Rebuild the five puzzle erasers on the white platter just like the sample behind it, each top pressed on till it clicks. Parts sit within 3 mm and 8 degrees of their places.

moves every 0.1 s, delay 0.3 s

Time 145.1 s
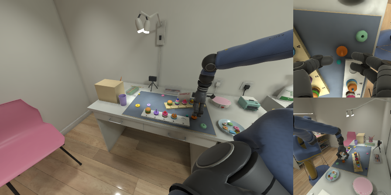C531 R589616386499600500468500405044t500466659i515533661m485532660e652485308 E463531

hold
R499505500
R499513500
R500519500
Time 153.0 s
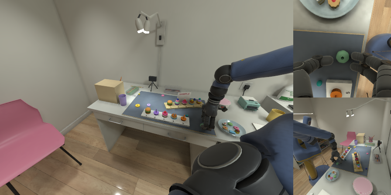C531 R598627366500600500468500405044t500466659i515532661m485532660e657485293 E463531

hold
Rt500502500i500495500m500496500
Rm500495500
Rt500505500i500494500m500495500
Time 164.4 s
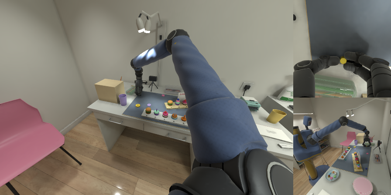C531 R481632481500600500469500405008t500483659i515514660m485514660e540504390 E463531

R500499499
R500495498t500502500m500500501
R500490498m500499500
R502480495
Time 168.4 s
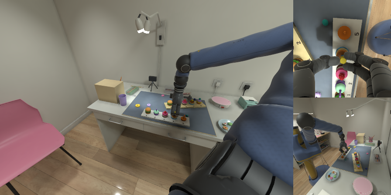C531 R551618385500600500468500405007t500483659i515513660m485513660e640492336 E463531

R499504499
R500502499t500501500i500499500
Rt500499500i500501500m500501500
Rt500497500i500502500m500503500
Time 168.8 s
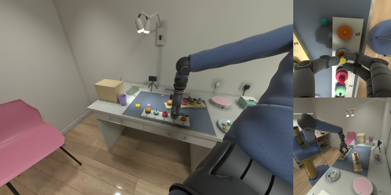C531 R551620385500600500468500405007t500483659i515513660m485513660e640494338 E463531

Rt500496500i500504500m500504500
Rt500495500i500505500m500505500
Rt500497500i500506500m500506500
hold
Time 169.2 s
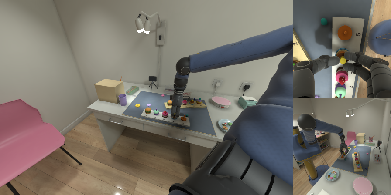C531 R551621385500600500468500405010t500481659i515514660m485514660e641494338 E463531

hold
hold
hold
R499495499
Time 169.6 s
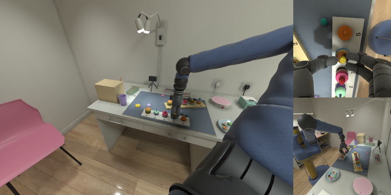C531 R551621385500600500468500405020t500478659i515520660m485520660e641494338 E463531

R499491499
R500488499
R500489499
R500493499
hold
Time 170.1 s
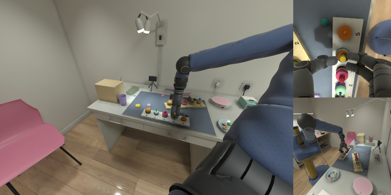C531 R551619385500600500468500405020t500478659i515521660m485521660e640493337 E463531

hold
hold
Rt500507500i500495500m500495500
hold
Ri500495500m500495500
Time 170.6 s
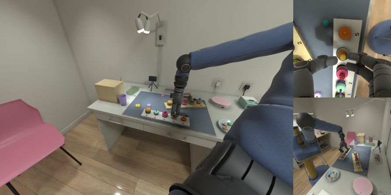C531 R551617385500600500468500405020t500478659i515521660m485521660e641492336 E463531

Rt500504500i500495500m500495500
Ri500495500m500495500
Rt500503500i500495500m500495500
Rt500504500i500495500m500495500
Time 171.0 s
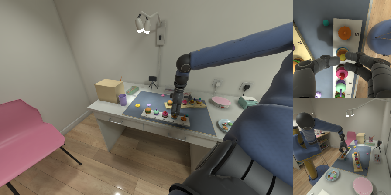C531 R551617385500600500468500405009t500484659i515516660m485516660e641492336 E463531

Rt500504500i500495500m500495500
R499499496t500504500i500496500m500496500
R498501493t500501499i500499499m500499499
R498504493t500503498i500497499m500497499
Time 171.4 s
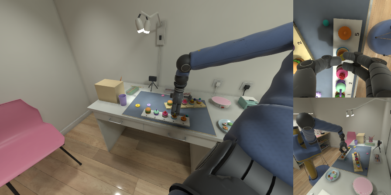C531 R551617385500600500468500405000t500488659i515510660m485510660e641492336 E463531

R498508495t500504497i500496498m500496498
R499510498
R500510499
R500511499
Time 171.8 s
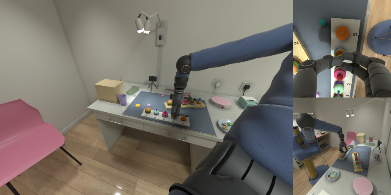C531 R551618384500600500468500405000t500491658i515507660m485507659e641492336 E463531

R500514498
R500516498
R500517498
R500518498
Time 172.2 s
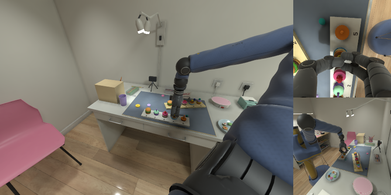C531 R550620384500600501468501405000t500494653i515505658m485505658e641494338 E463531

R501519498
hold
R500519498
hold
hold
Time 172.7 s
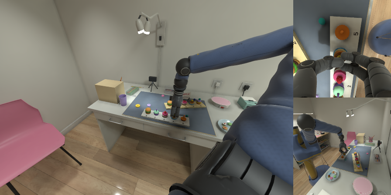C531 R551621385500600502468502405000t500493652i515505657m485505657e641495339 E463531

R500510498
R500502498
R500495498
R500488498
R500484501499501500500
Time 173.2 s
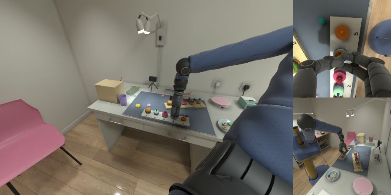C531 R551620384500600502468502405000t500494653i515505658m485505657e641495339 E463531

R499483505500502500500
R498487517500505500500t500495501i500504500m500504500e494494503
R497490530500508500500t500485503i500515501m500515501e489495511
R496494544500511500500t500478503i500522501m500522501e484499519
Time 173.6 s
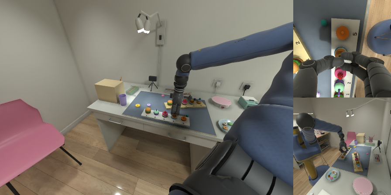C531 R551616384500600500467500405000t500493656i515506659m485505659e641492336 E463531

R495497552500513500500t500481503i500519501m500519501e480501525
R495500555500515500500t500489500
R495500555501516500500
R495501555502516500500t500499500
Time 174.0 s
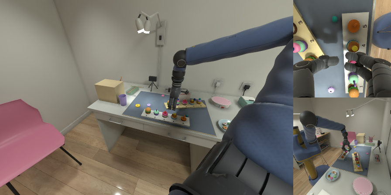C531 R549612399500600500456500410021t500477659i515521660m485521660e636489340 E463531

R495501555502516500500
R495501555501516500500
R496500556501517500500
R496501556502516500500
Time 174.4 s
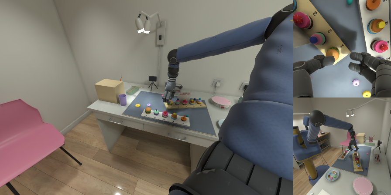C531 R547613423500600499436500423036t500470659i515528660m485528660e624489351 E463531

R495501556502515500500
R495503555502515500500
R495506553502514500500
R497511544502509500500
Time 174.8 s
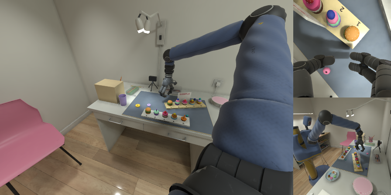C531 R545615447500600499420500440036t500470659i515528660m485528660e610489362 E463531

R497514533502505500500
R499513518
R499510508
R500504501501500501500
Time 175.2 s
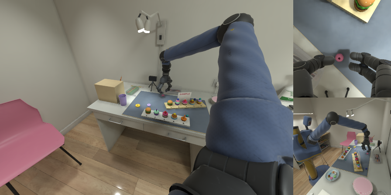C531 R544619467501600499411500454036t500470659i515528660m485528660e595493373 E463531

R500500499
hold
hold
R500505499
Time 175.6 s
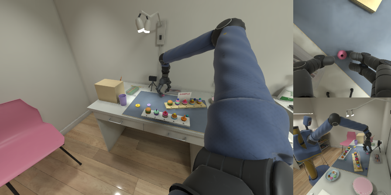C531 R543623471500600500411500455036t500470659i515528660m485528660e591496377 E463531

R501512500
R501516500
R501515499
R500510498
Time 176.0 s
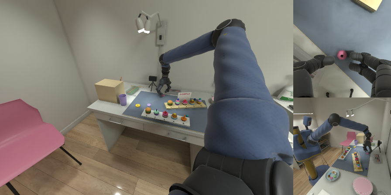C531 R543625471500600500411500455036t500470659i515528660m485528660e591496377 E463531

R500505498
R500501499
hold
hold
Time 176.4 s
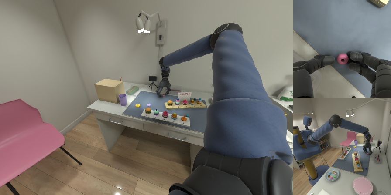C531 R544631471500600500411500455036t500470659i515528660m485528660e591500378 E463531

Rt500505500i500495500m500495500
Rt500506500
Ri500495500m500495500
Rt500503500i500494500m500495500
Rt500502500i500495500m500495500
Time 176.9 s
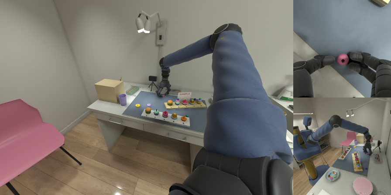C531 R544631471500600500411500455034t500471659i515528660m485528660e591500379 E463531

Rt500502500i500494500m500495500
Rt500498499i500500499m500498499
Rt500501498i500498499
R500498499i500498498
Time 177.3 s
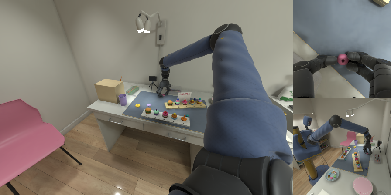C531 R544631471500600500411500455023t500476659i515521661m485521660e591500379 E463531

R500494499t500503498
R499489498t500502499
R499480497500498500500
R499473494500495500500t500502500m500498500
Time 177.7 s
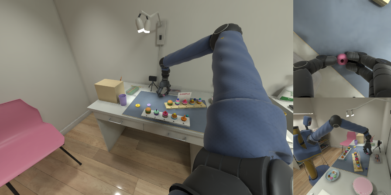C531 R544631472500600500411500455022t500476658i515520660m485520660e591500379 E463531

R496466485500492500500
R492463474500489499500
R488468464500487499500i500497499m500498499
R485477456500486500500
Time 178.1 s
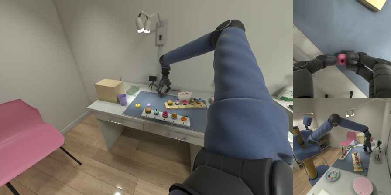C531 R543625471500600500412500452022t500476658i515520660m485520660e592496376 E463531

R484487451500485500500
R484493449499484500500
R483496448499484500500
R483496448499485500500
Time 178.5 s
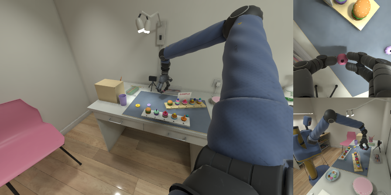C531 R539612457500600501422501437021t500476659i515520660m485520660e598487368 E463531

R483496448499485500500
R483496449499484500500
R483497449499485500500
R484497449499486500500
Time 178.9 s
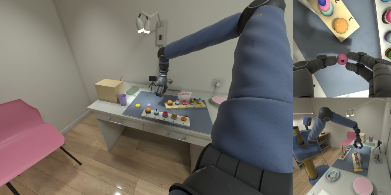C531 R532610436500600501438501421021t500476659i515520660m485520660e605482361 E463531

R484498450499487500500
R485499452499489500500
R487501460499492500500
R489503468
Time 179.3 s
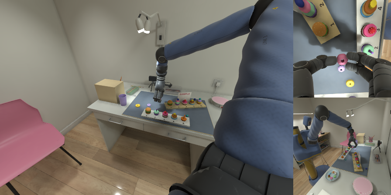C531 R525610415500600501457501410021t500476659i515520660m485520660e609479356 E463531

R493505479
R497506488
R499503495499499501500
R499500498
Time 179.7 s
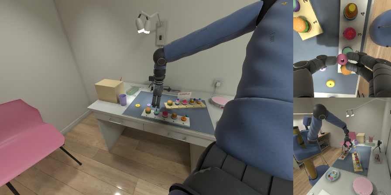C531 R520610398500600501468501405021t500476659i515520660m485520660e609477354 E463531

hold
hold
R499500499
R499502498
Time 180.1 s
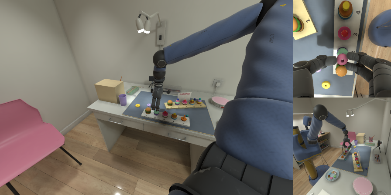C531 R519612395500600500469500405021t500476659i515520660m485520660e610478354 E463531

R500504498
R500506499
R500508499
R499509499
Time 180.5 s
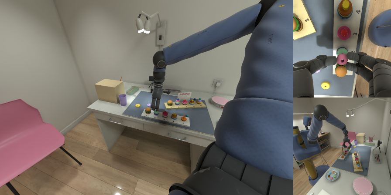C531 R518613395500600500469500405021t500476659i515520660m485520660e610479355 E463531

R499509498
R500509499
R500505499
hold
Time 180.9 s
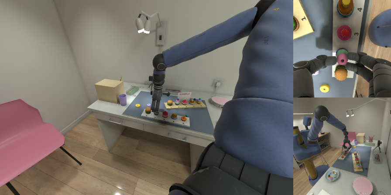C531 R518618395500600500469500405021t500476659i515520660m485520660e609480357 E463531

hold
Rt500501500i500498499
Ri500499500m500499500
Rt500499500i500501500m500501500
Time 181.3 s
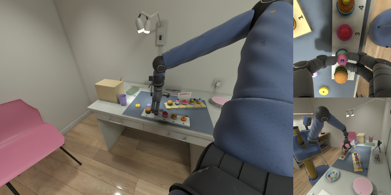C531 R518620395500600500469500405021t500476659i515520660m485520660e609481358 E463531

Rt500498500i500502500m500502500
Rt500496500i500504500m500504500
Ri500506500m500506500
Rt500498500
